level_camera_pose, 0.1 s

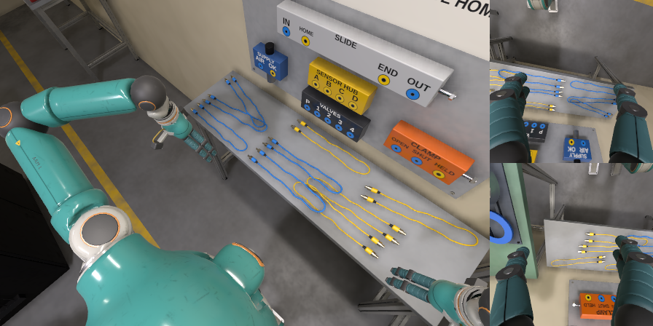R 285 614 16, 8 99 9, -80 1 61, 126, tips 0 -75 146, 12 74 147, -12 74 147. L -236 611 425, 8 99 11, -79 0 61, 126, tips 0 75 145, 12 -74 147, -12 -74 147. Base. Camera 1675, -11 86 49, 99 13 0
R571654254508599509420501561126t500500500i500500500m500500500 L441653356508599511421500561126t500500500i500500500m500500500 B500500500

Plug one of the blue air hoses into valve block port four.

R571654255508599509420501561126 L441653357508599510421500561126 B513514493
